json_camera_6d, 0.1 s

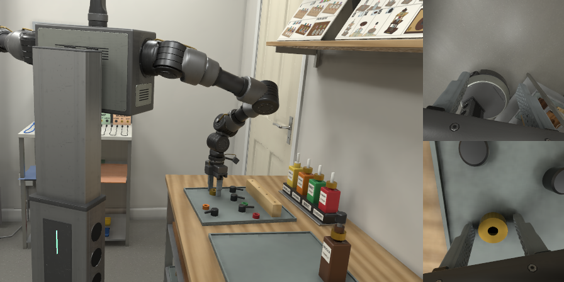R 12 209 1669, -7 97 22, 49 23 -84, 56. L -763 -119 1902, -7 97 23, 88 -5 47, 68. Base. Camera 598, 7 -97 -22
{"right": {"position": [0.012, 0.209, 1.669], "rotation": [0.866, -0.049, 0.497, 0.494, 0.227, -0.839], "gripper": 0.056}, "left": {"position": [-0.763, -0.119, 1.902], "rotation": [-0.464, -0.234, 0.854, 0.883, -0.046, 0.467], "gripper": 0.068}, "base": [0.000, 0.000, 0.000]}

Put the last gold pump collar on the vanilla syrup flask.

{"right": {"position": [0.012, 0.209, 1.670], "rotation": [0.866, -0.049, 0.497, 0.494, 0.227, -0.839], "gripper": 0.016}, "left": {"position": [-0.763, -0.118, 1.902], "rotation": [-0.466, -0.232, 0.854, 0.882, -0.047, 0.468], "gripper": 0.068}, "base": [0.000, 0.000, 0.000]}
